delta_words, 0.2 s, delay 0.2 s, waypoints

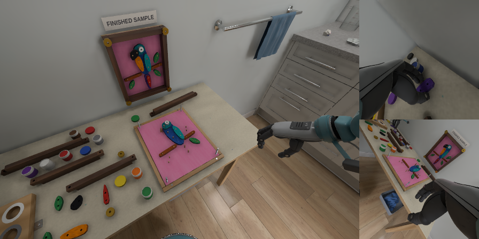R 290 409 238, 0 100 0, -77 0 64, 44, tips 15 17 125, 23 75 125, 6 76 126. L -727 540 210, -1 100 0, 90 0 43, 35, tips 15 -21 125, 24 -70 125, 7 -73 125. Base. Head 0 49. Camera 555, 0 75 66, 100 0 0

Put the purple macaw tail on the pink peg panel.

R left 1t500500500i500499500m500500500 L left 2 down 3 near 1 open 1t500500500i500496501m500500500 B500500500 E496501
